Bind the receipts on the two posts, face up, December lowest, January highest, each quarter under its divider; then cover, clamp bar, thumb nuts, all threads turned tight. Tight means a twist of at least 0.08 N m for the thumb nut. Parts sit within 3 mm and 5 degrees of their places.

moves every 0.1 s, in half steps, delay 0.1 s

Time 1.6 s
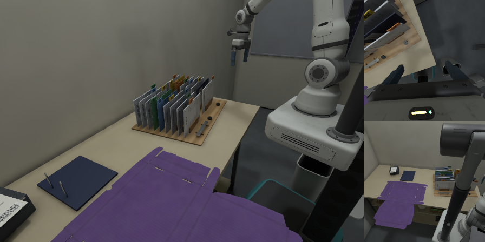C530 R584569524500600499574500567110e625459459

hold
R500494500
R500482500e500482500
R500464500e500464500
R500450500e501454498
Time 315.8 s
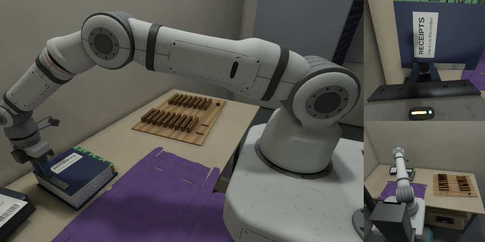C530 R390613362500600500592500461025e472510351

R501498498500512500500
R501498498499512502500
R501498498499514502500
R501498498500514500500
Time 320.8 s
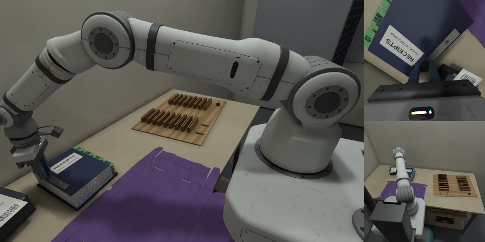C530 R390613361500600500530500404028e472510351

R502498501
R502486501
R502468501
R503446503500498500500
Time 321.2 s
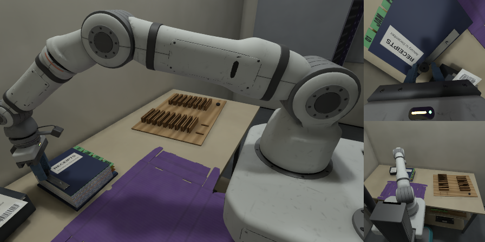C530 R391612361500600500530500405036e472509351

R509436508500496500500
R533446532500484500500
R559468557500472500500
R576490574500466500500
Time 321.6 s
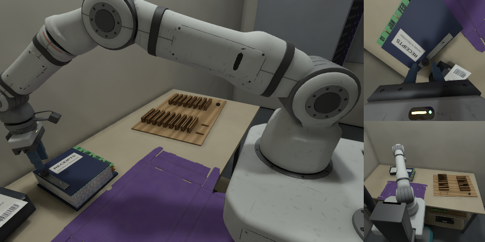C530 R393601364500600500535500406036e475499352

R579502577500464500500
R581506578501464498500
R581506578501464498500
R582506579501462498500
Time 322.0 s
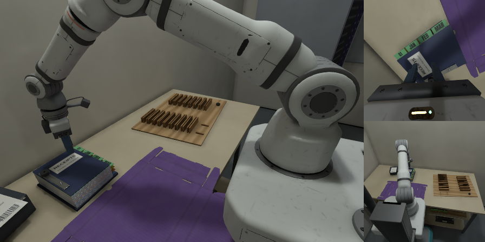C530 R409600380499600500557501418036e483487361

R582506577501462498500
R582506577501462498500
R581506578500462500500
R582508579500462500500
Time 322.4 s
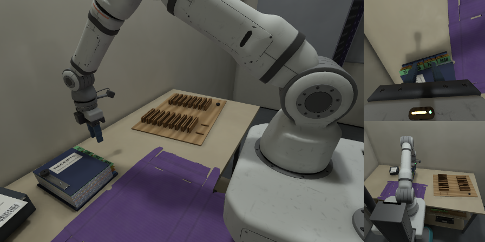C530 R426602396500600500577501436036e490480370

R582508579501462498500
R581506578501462498500
R581506578501462498500
R582508577501462498500
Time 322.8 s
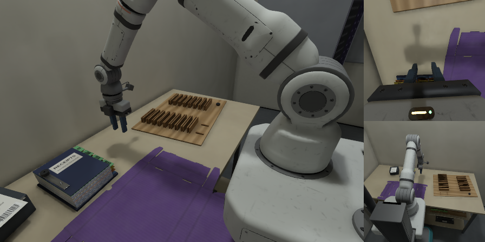C530 R442603412499600500591501460036e498476380

R582506577501462498500
R579506577501462498500
R581506578501460498500
R581508578501460498500
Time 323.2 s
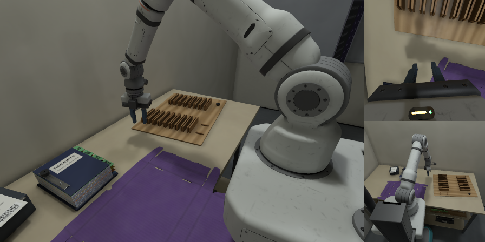C530 R459605429500600500599500486036e506475390

R581506578500462500500
R582506577500462500500
R582506577501462498500
R582508577501460498500
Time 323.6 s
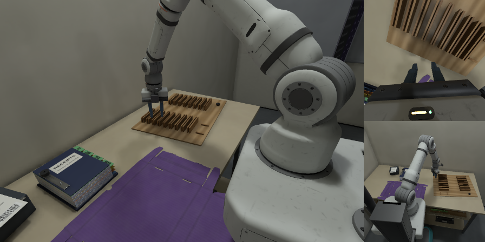C530 R475606445499600500599501514036e515476400

R579508577501460498500
R581508578501462498500
R581506578501462498500
R582506577501462498500
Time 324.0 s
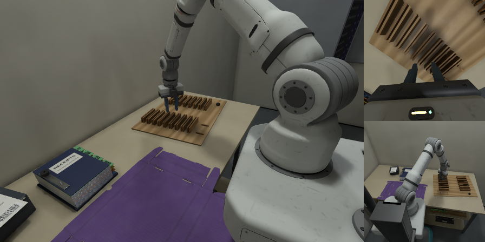C530 R492608461499600500591501541036e524479409

R582506577501462498500
R581506578501462498500
R581506578501462498500
R581506578501462498500
